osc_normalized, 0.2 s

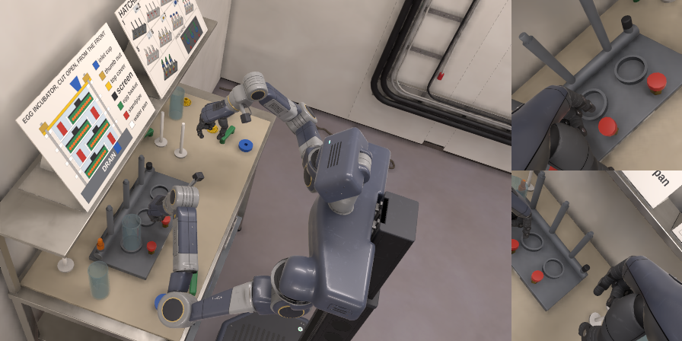R 464 -269 1118, -1 1 -100, 94 34 0, 25, tips 15 19 124, 15 74 125, 7 44 74, -10 40 66, -22 39 59. L 500 -31 951, -20 -12 -97, -95 25 17, 62, tips 15 6 125, 15 -99 126, 6 -43 74, -10 -40 66, -21 -39 59. Base. Camera 184 898 2344, 6 -66 -75, -94 -28 17

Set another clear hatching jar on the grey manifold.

[0.000, 0.000, 0.000, 0.000, 0.000, 0.000, 0.49, 0.000, 0.000, 0.000, 0.000, 0.000, 0.000, 0.000, 0.000, 0.000, 0.000, 0.000, 0.000, 0.000, 0.000, 0.000, 0.047, 0.089, 0.162, 0.051, -0.068, -0.061, -0.01, 0.000, -0.044, 0.000, 0.000, 0.045, 0.000, 0.000, 0.000, 0.000, 0.000, 0.000, 0.000, 0.000, 0.000, 0.000, 0.000, 0.000, 0.000]
